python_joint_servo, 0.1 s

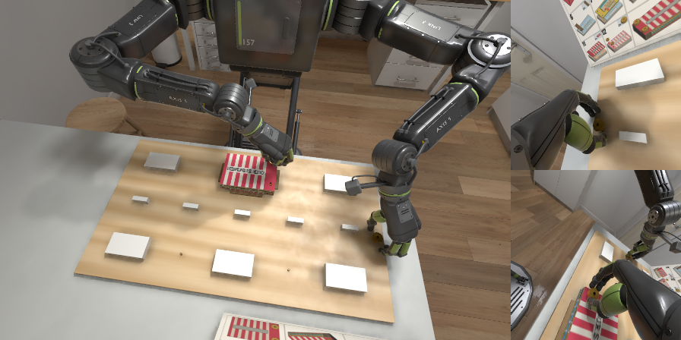R joints 87 24 -97 111 83 -47 2, 366 64 61, -1 0 -100, 8 100 0, 17, tips 15 31 124, 23 61 125, 6 63 125, -10 43 56, -22 41 50. L joints 93 58 -111 102 49 -66 88, 540 340 27, 0 -1 -100, -86 -50 0, 40, tips 15 -19 124, 24 -74 125, 6 -74 125, -10 -40 66, -22 -39 60. Torso joints 333. Base. Camera 777 59 636, -54 -6 -84, -14 99 2
right.servo_j([1.512, 0.427, -1.686, 1.937, 1.453, -0.812, 0.037])
right.gripper.move(0.017)
right.move_thumb(0.015, 0.031, 0.124)
right.move_index(0.023, 0.061, 0.125)
right.move_middle(0.006, 0.063, 0.125)
right.move_ring(-0.010, 0.043, 0.056)
right.move_little(-0.022, 0.041, 0.050)
left.servo_j([1.628, 1.011, -1.931, 1.772, 0.856, -1.150, 1.542])
left.gripper.move(0.040)
left.move_thumb(0.015, -0.019, 0.124)
left.move_index(0.024, -0.074, 0.125)
left.move_middle(0.006, -0.074, 0.125)
left.move_ring(-0.010, -0.040, 0.066)
left.move_little(-0.022, -0.039, 0.060)
torso.move(0.333)
base.move(0.000, 0.000, 0.000)

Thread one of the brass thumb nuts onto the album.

right.servo_j([1.506, 0.432, -1.677, 1.967, 1.372, -0.830, 0.163])
right.gripper.move(0.002)
right.move_thumb(0.016, 0.038, 0.123)
right.move_index(0.023, 0.060, 0.124)
right.move_middle(0.006, 0.058, 0.123)
right.move_ring(-0.011, 0.043, 0.055)
right.move_little(-0.021, 0.041, 0.050)
left.servo_j([1.633, 1.012, -1.929, 1.775, 0.860, -1.155, 1.539])
left.move_index(0.024, -0.075, 0.125)
left.move_little(-0.021, -0.039, 0.060)
torso.move(0.331)
